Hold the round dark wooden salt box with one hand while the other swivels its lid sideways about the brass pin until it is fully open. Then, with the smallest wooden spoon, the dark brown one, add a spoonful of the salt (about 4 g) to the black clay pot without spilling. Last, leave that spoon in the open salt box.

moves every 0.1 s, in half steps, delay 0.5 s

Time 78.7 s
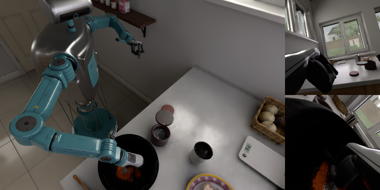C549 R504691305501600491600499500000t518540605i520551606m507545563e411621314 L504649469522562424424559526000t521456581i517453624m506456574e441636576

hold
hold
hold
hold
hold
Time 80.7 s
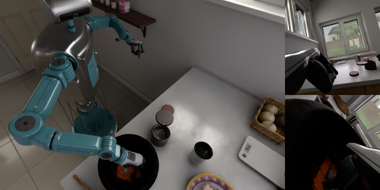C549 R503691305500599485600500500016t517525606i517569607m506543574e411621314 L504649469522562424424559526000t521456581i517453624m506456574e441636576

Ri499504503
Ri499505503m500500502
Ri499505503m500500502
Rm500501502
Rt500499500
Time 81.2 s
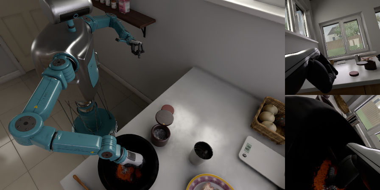C549 R503691305500599484600500500005t517533604i518563606m506543570e411621314 L504649469522562424424559526000t521456581i517453624m506456574e441636576

Ri499504502
hold
Ri499504502
hold
hold
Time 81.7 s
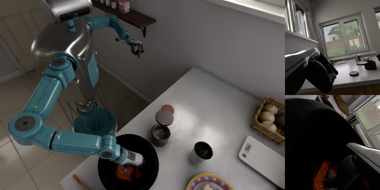C549 R503691305500599484600500500012t517527607i517566607m506543574e411621314 L504649469522562424424559526000t521456581i517453624m506456574e441636576

hold
hold
hold
hold
hold
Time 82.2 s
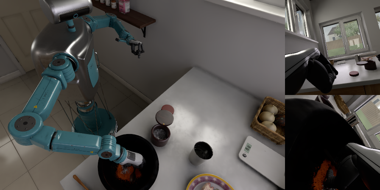C549 R503691305500599485600500500014t517527606i517567607m506544574e411621314 L504649469522562424424559526000t521456581i517453624m506456574e441636576

hold
hold
hold
hold
hold
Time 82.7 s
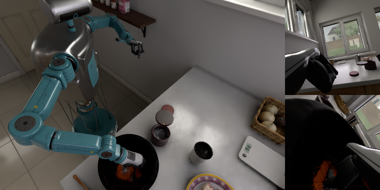C549 R503691305500599485600500500014t517527606i517567607m506544574e411621314 L504649469522562424424559526000t521456581i517453624m506456574e441636576

hold
hold
Ri499503503
hold
hold
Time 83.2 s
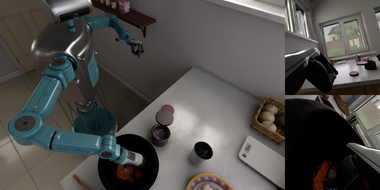C549 R503691305500599485600500500014t517527606i517567607m506544574e411621314 L504649469522562424424559526000t521456581i517453624m506456574e441636576

hold
Ri499503502
hold
hold
hold
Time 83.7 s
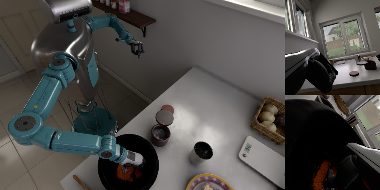C549 R503691305501599485600499500013t517527606i517567608m506544574e411621314 L504649469522562424424559526000t521456581i517453624m506456574e441636576

hold
hold
hold
hold
Ri500504501
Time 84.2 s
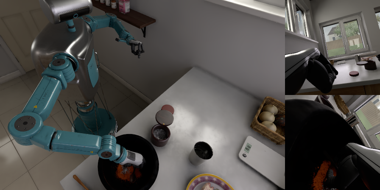C549 R503691305501599485600499500013t517527606i517566608m506544574e411621314 L504649469522562424424559526000t521456581i517453624m506456574e441636576

hold
R500504500t499494500i499510501
R497500500t498489502i498517500
R494498499t497488506i496525507
R496498501t498486513i498531514
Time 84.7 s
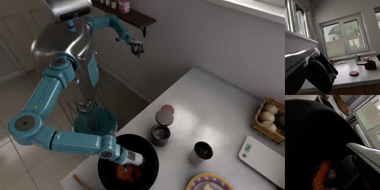C549 R503691305501599485600499500013t517527606i517566608m506544574e411621314 L504649469522562424424559526000t521456581i517453624m506456574e441636576

R496502501t499485515i499525514
R496512498t501489511i501518511
R499524496t497493505i502516505
R496530495t501493502i503516501
R492532496t502495500i503519499
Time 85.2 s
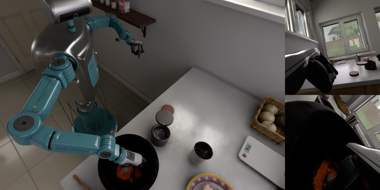C549 R502690305501599484600499500032t515516611i515581611m506544575e410621314 L504649469522562424424559526000t521456581i517453624m506456574e441636576

R494528495t502498500i503519497
R495526496t501504499i501509498m500500499
R496522498t500509499i500499499m500500497
R490518497t501515500i500489501
R489516496i501488501m500500497
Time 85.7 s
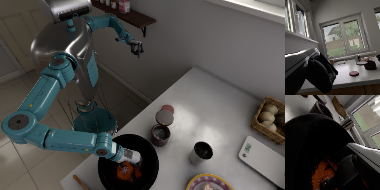C549 R501686305504599484600496500048t514503625i515586628m506544575e406621314 L503649469522561424424560526000t521456581i517453624m506456574e441636576

R490514497i501491500m500500497
R493516498m500500497
R490516497m500500497e494506499
R488516497m500500497
Rt501500499m500500497
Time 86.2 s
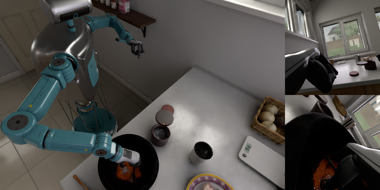C549 R500686305502599484600498500044t515508624i514590628m506544572e405621314 L504649469522562424424559526000t521456581i517453624m506456574e441636576

R493514498t500496499i501500500m500500497
R493514498t500494499i501501500m500500497
Rt500494499i501503500m500501498
Rt500494500i500503500
Rt500495500i500503500m500500502
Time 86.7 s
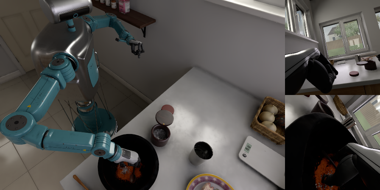C549 R498686305501599484600499500032t515519624i515586627m506544567e404622315 L504649469522562424424559526000t521456581i517453624m506456574e441636576

hold
Rt500499500i500501500
Rt500502500i500499500
Ri501499500m500500499
Rm500500498
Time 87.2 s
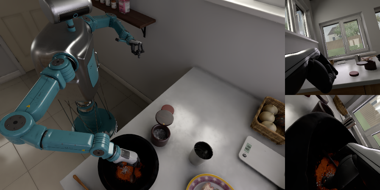C549 R497687305502599484600498500040t515512623i515589627m506545564e403622315 L504649469522562424424560526000t521456581i517453624m506456574e441636576

hold
Rt501500500i501500500
Rt500499500i500501500
Rt500498500i500502500m500500501
Ri500503500m500500503
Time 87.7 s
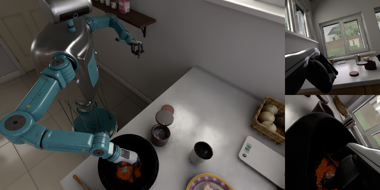C549 R497687305502599484600498500040t515511623i515589627m506544565e403622315 L504649469522562424424559526000t521456581i517453624m506456574e441636576

Rt500497499i500504499
Rm500500503
Rt500499500i500502500
Rt500495501i501503499m500500506
Rt500494502m500500506
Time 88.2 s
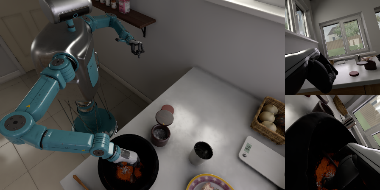C549 R497687305502599484600498500041t515511623i515589627m506544564e403622315 L504649469522562424424559526000t521456581i517453624m506456574e441636576

Rt502493502i501504499m500500505
Rt500493502
Rt502491501
Rt501489500
Rt501489500i500504500
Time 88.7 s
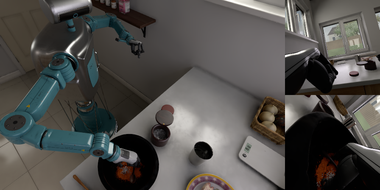C549 R497687305502599484600498500044t515508622i515590626m506544571e403622315 L504649469522562424424559526000t521456581i517453624m506456574e441636576

hold
Rt501492499i500504499
Rt501491498i500505499
hold
Ri500506499
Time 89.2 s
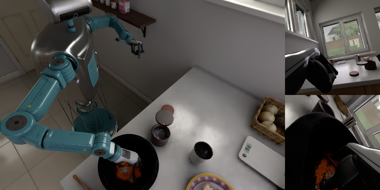C549 R498687305500599484600500500050t515503625i515591625m506544574e404622314 L504649469522562424424559526000t521456581i517453624m506456574e441636576

hold
Rt501491498
Ri500507499
hold
Rt502491499
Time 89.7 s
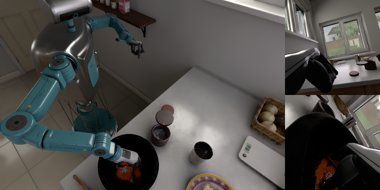C549 R498687305500599484600500500050t515502625i515590625m506544574e404622314 L504649469522562424424559526000t521456581i517453624m506456574e441636576

Ri500507499
Rt503491499
Ri500508499
hold
hold
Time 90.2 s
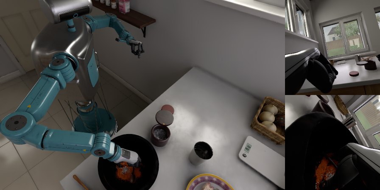C549 R498687305500599484600500500051t515502624i515591625m506544574e404622315 L504649469522562424424559526000t521456581i517453624m506456574e441636576

Rt503492499i500508499
Ri500509499
hold
R496510498t501498498i499498495
R498504497t501506493i500490487
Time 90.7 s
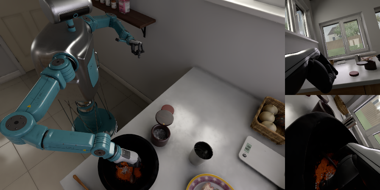C549 R498687305500599484600500500050t515502624i515591625m506544574e404622315 L504649469522562424424559526000t521456581i517453624m506456574e441636576

R499496498t501513484i501486483
R502490499t500513485i501488487
R506490501499504498500t500511489i501490494
R509496498500506500500t500510496i501490499
R512498499500506500500t501506499i501495500
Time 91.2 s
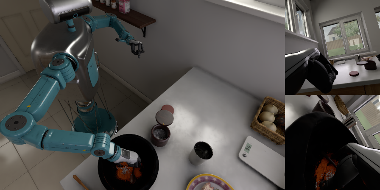C549 R497687305500599484600500500049t515503623i515590623m506544574e404622315 L504649469522562424424559526000t521456581i517453624m506456574e441636576

R513500498500506500500i501495500
R513500500500506500500
R513502500500506500500
R512504499500506500500t500503500i500499500
R510504497500506500500
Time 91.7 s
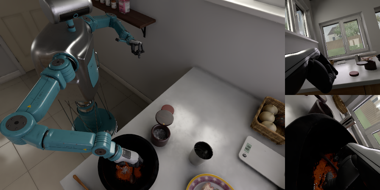C549 R498686304499599485600500497021t516522607i517570608m506544574e404621314 L504649469522562424424559527000t521456581i517453624m506456574e441636576

R510504497500506500500t500503500
R509506498t500500499i500498499
R507508500500504500500t500499500i499500500
R504508499t500501500
R503508500i500501500
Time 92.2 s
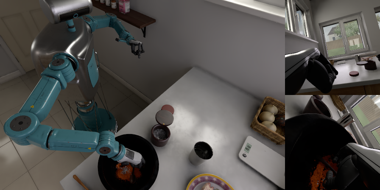C549 R502686304499599485600500492016t517525607i518567608m506544574e408621314 L504649469522562424424559526000t521456581i517453624m506456574e441636576

R500508500
R500508500
R500508500
R500510500
R500510500
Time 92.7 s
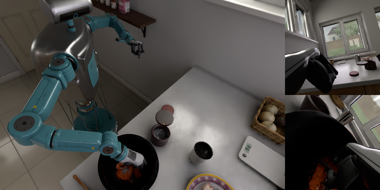C549 R503687304498599485599500488014t517526607i517566608m506544574e410621314 L504649469522562424424559526000t521456581i517453624m506456574e441636576

R500508500
R500506500
R500506500
hold
hold
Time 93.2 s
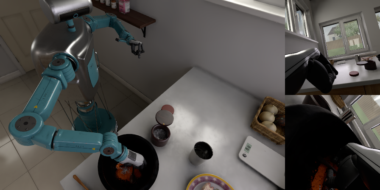C549 R504690304498599485599500488013t517527607i517567607m506544574e411621314 L504649469522562424424559526000t521456581i517453624m506456574e441636576

hold
Ri500500501
hold
hold
hold
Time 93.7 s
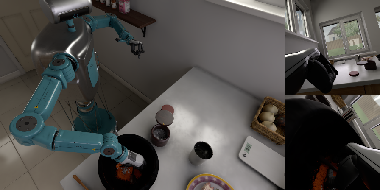C549 R504691304498599485599500488013t517527607i517567607m506544574e412621314 L504649469522562424424559526000t521456581i517453624m506456574e441636576

R497500500500488500500t501501500i500499501
R492500499500478500500t500505500i500495500
R493500498500484500500t500505500
R497502500500494500500i501495500
Ri500495500
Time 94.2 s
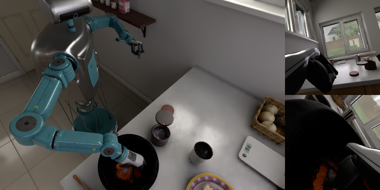C549 R504691304498599485599500488013t517527607i517566608m506544574e412621314 L504649469522562424424559526000t521456581i517453624m506456574e441636576

Rt500501500i500495500
Rt500502500i500495500
Rt501503500i501495500
Rt501503500i501495500
Rt500502500i500495500
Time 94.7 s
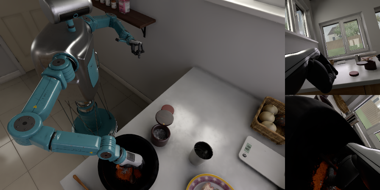C549 R503691304500599484600500499006t517532607i518561608m506544574e410621314 L504649469522562424424559526000t521456581i517453624m506456574e441636576

Rt500501499i500498499
Rt500504498i501496498m500499498
Rt500506497i501495497m500500497
Rm500500497
Rt501504498i501496498m500500497
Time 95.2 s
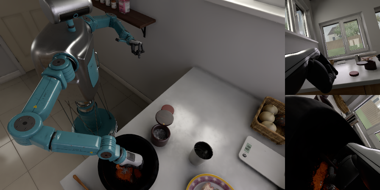C549 R503691304500599485600500499000t518535607i519555608m506544574e410621314 L504649469522562424424559526000t521456581i517453624m506456574e441636576

Rt500502500i500498500m500500497
Rt500501500i500499500m500500497
Rm500500497
Rt500502499i500498499m500500497
Rt501503499
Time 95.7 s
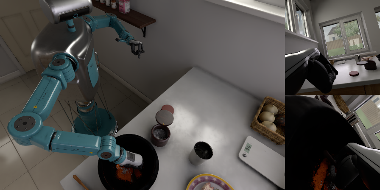C549 R503691304500599485600500499000t518539605i520550606m506544571e410621314 L504649469522562424424559526000t521456581i517453624m506456574e441636576

Ri501497499m500501498
Rt501504498i501496498m500501498
Rt500502499i500498499
Rt500501500i500499500
Rt499495505i498507505m500499503
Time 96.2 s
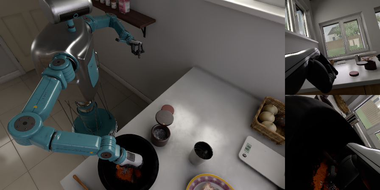C549 R503691304500599485600500499000t517539605i519550607m506544566e410621314 L504649469522562424424559526000t521456581i517453624m506456574e441636576

Rt498481512i497521511
Rt499472513i496530512m500499508
Rt500470510i497533510m500500504
Rt500471506i498531505m500500506
Rt500475503i498528502
